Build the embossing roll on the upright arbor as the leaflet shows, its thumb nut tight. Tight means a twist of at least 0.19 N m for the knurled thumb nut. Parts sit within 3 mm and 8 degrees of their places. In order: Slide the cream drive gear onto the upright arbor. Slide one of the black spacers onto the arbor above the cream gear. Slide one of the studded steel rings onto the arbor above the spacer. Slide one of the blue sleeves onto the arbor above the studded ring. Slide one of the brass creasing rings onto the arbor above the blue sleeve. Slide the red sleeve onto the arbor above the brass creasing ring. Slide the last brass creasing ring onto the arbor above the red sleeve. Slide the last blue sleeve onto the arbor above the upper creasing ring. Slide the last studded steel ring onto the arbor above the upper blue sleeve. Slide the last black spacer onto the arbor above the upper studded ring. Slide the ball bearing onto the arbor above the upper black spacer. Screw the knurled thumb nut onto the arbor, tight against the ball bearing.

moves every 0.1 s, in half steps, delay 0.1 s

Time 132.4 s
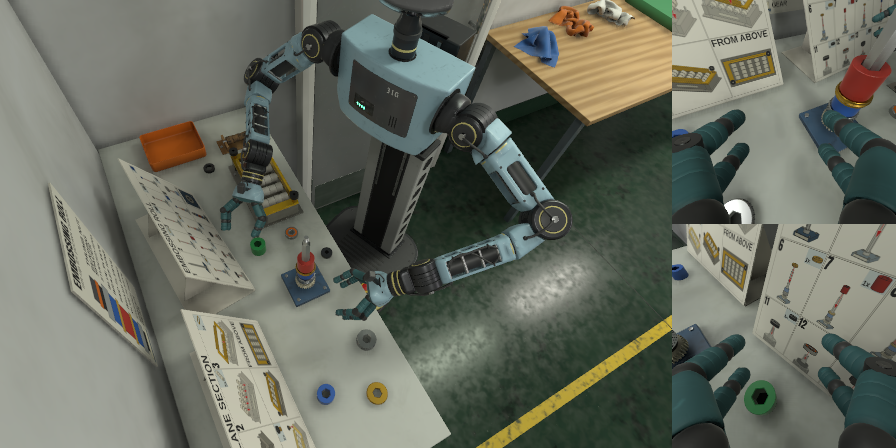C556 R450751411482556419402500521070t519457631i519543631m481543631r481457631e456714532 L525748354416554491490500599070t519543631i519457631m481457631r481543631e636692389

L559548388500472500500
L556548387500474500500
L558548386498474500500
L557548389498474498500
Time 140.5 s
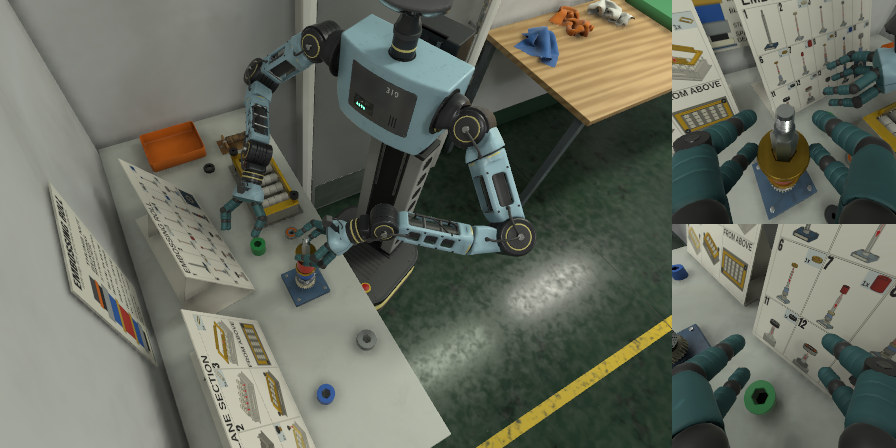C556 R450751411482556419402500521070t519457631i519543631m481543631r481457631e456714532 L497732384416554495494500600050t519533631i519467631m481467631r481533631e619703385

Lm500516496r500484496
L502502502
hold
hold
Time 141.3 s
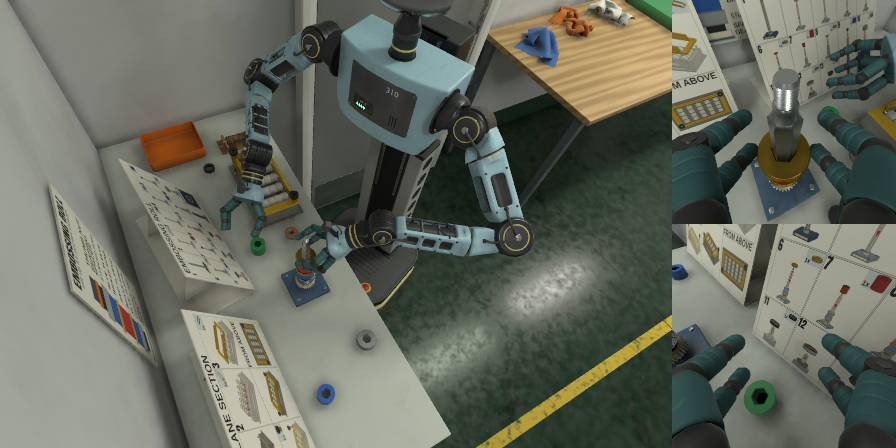C556 R450751411482556419402500521070t519457631i519543631m481543631r481457631e456714532 L497735384416555495494500600066t519542631i519460631m481466631r481534631e619704385

Lm500500501r500499500
Lm500498500r500501500
Lm500497500r500502500
Lm500496500r500504500
Lm500494500r500506500
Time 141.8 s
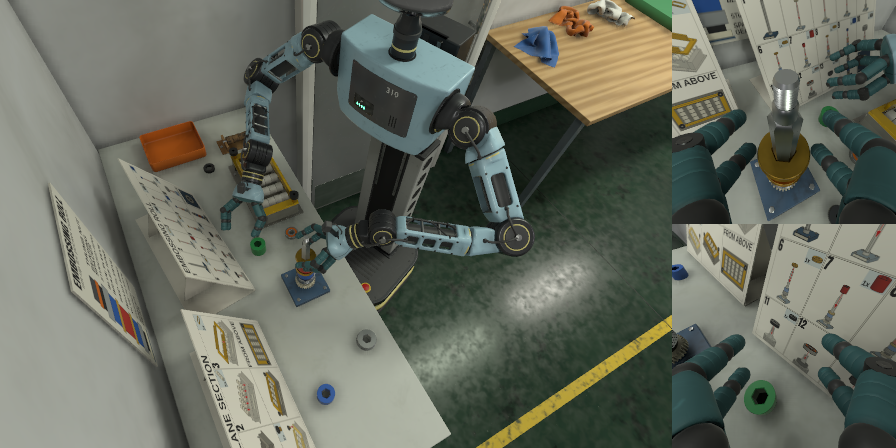C556 R450751411482556419402500521070t519457631i519543631m481543631r481457631e456714532 L497735384416555495494500600070t519543631i519457631m481463631r481536631e619704385

Lm500494500r500506500
Lr500505500
hold
hold
hold
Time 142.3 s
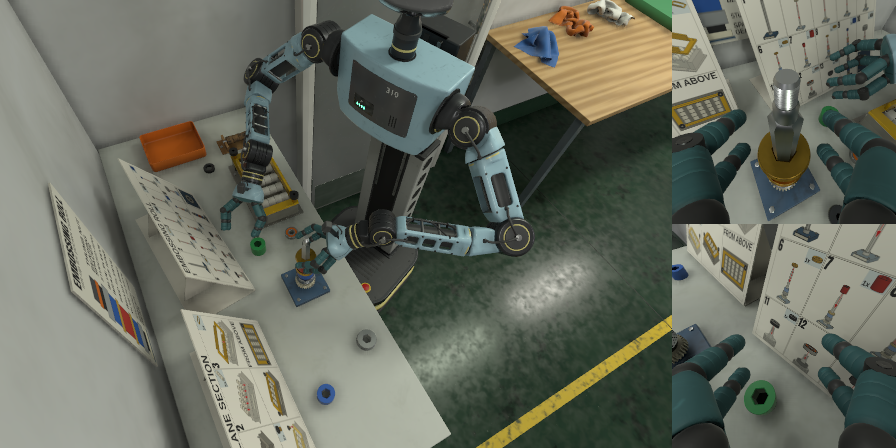C556 R450751411482556419402500521070t519457631i519543631m481543631r481457631e456714532 L497735384416555495494500600070t519543631i519457631m481458631r481543631e619704385

L502498502
hold
L506496501
L525494500
L549490497500498500500
L576494481500490500500
L592502463498482500500
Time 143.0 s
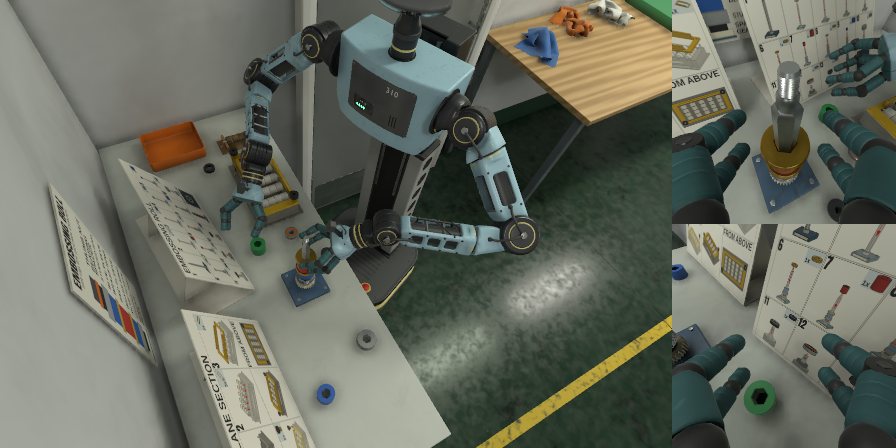C556 R450751411482556419402500521070t519457631i519543631m481543631r481457631e456714532 L502733383416555494493500600070t519543631i519457631m481457631r481543631e626699386

L587518439498472502500
L572532420498466502500
L550542404500462502500
L534546398500458500500e504526518
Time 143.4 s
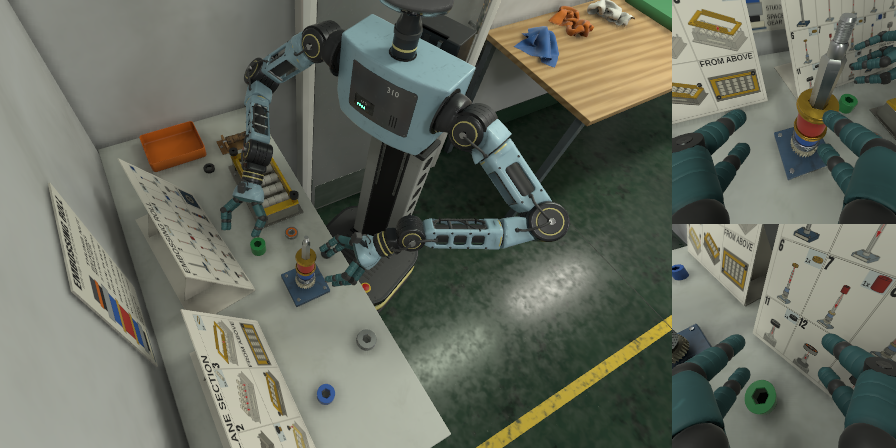C556 R451750411482556419402500521070t519457631i519543631m481543631r481457631e456714532 L517737372418553480476500597070t519543631i519457631m481457631r481543631e636692389

L520548397498456500500e488550517
L512546399498454500500
L504544403498454502500
L500542402498454502500
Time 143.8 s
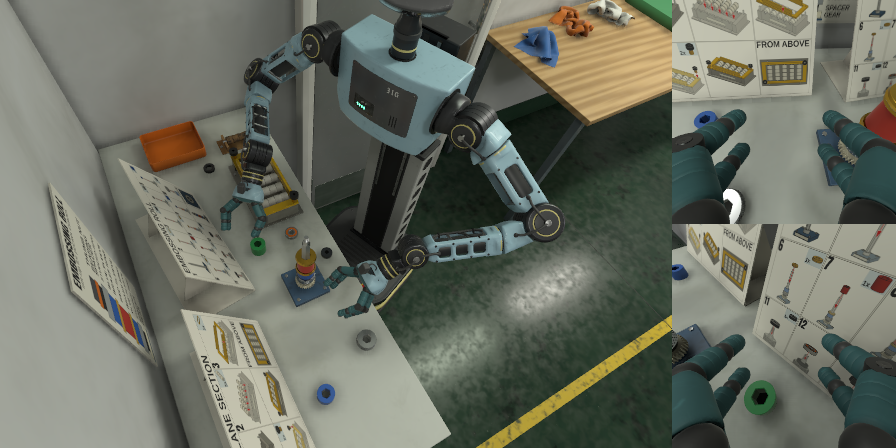C556 R450750411482556419402500521070t519457631i519543631m481543631r481457631e456714532 L520745353425553460452500588070t519543631i519457631m481457631r481543631e633701392

L496542400498454500500
L493542399498454500500
L488542396498454500500e417568513
L486542392498456500500e405558507
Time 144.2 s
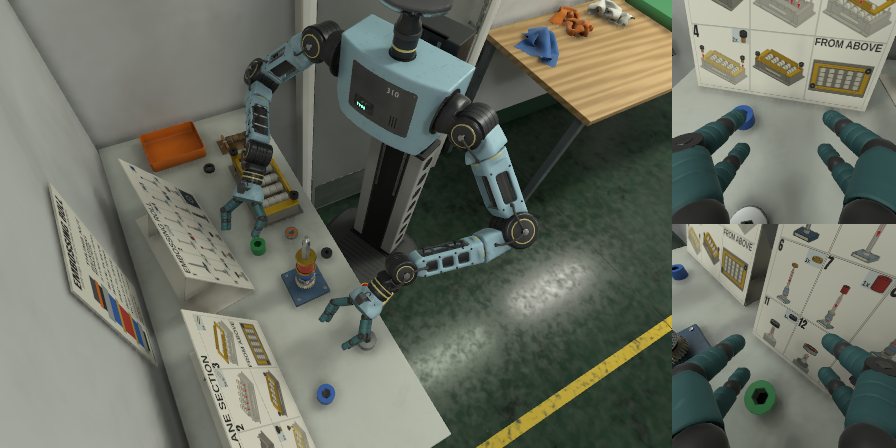C556 R450750411482556419402500521070t519457631i519543631m481543631r481457631e456715532 L520753334439552441430500572070t519543631i519457631m481457631r481543631e622714396

L481540391496458501500e396546501
L480538396498462500500
L482532414498470500500
L485526436498480500500
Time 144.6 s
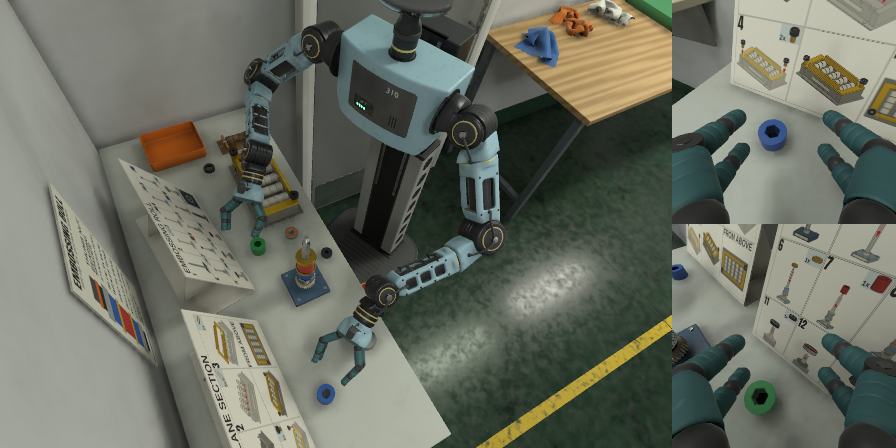C556 R450751411482556419402500521070t519457631i519543631m481543631r481457631e456715532 L517760314454551427415500553070t519543631i519457631m481457631r481543631e604721395

L490514465498488500500
hold
L500500498
hold
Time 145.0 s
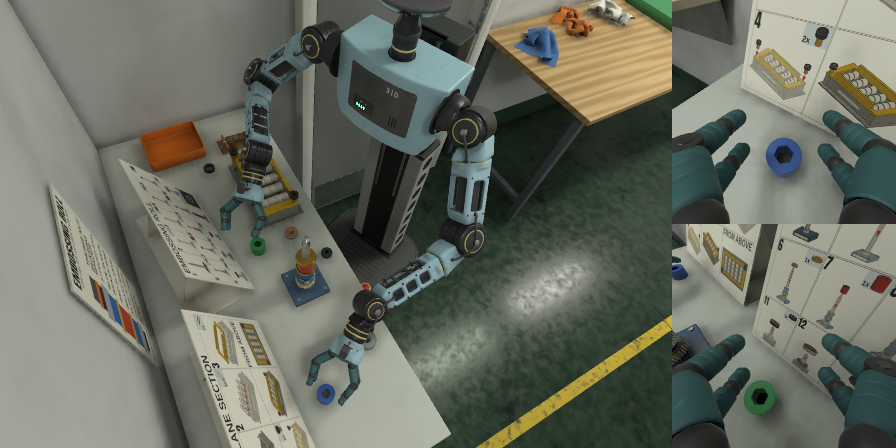C556 R450751411482556419402500521070t519457631i519543631m481543631r481457631e456715532 L515763308459550424412500547070t519543631i519457631m481457631r481543631e598722395

hold
L498520498t500495500i500505500m500505500r500495500
L497540495
L495554495502500500500t500495500r500495500
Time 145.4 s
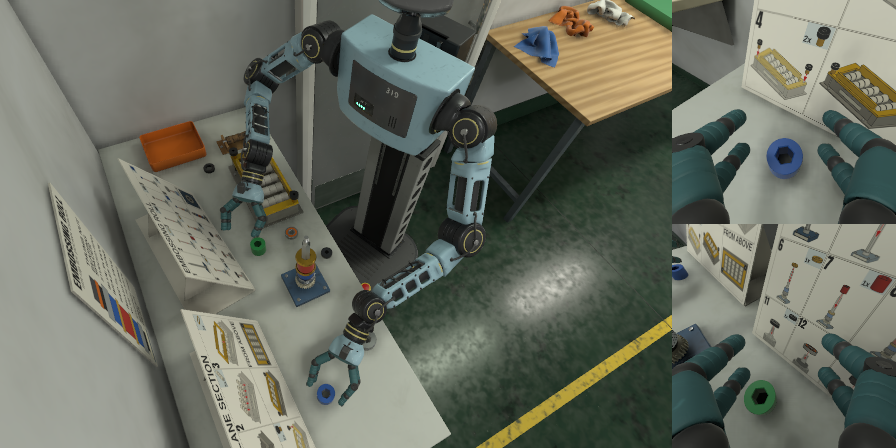C556 R450750411482556419402500521070t519457631i519543631m481543631r481457631e456715532 L515765307460550424412500547066t519541631i519459631m481459631r481541631e596722395

L497550497t500499500i500501500m500501500r500499500
L500534498t500493499i500511499m500511499r500489499
Lt500497500i500503500m500503500r500497500
Lt500492499i500511499m500511499r500489499
